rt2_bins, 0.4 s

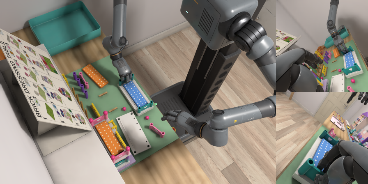R 421 -101 64, -2 14 -99, -5 99 14, 7, tips 17 34 123, 24 57 125, 6 57 124, -14 43 56. L 392 309 256, 14 -31 -94, -37 87 -34, 96, tips 17 13 122, 29 -106 123, 6 -107 125, -18 -107 121. Base. Camera 860 647 1415, -29 -41 -86, -87 49 6

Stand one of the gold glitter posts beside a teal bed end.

0 128 128 128 128 128 128 195 128 124 128 128 133 127 128 133 128 128 126 135 128 128 128 128 128 128 0 128 128 128 128 128 128 128 128 128 128 128 128 128 128 128
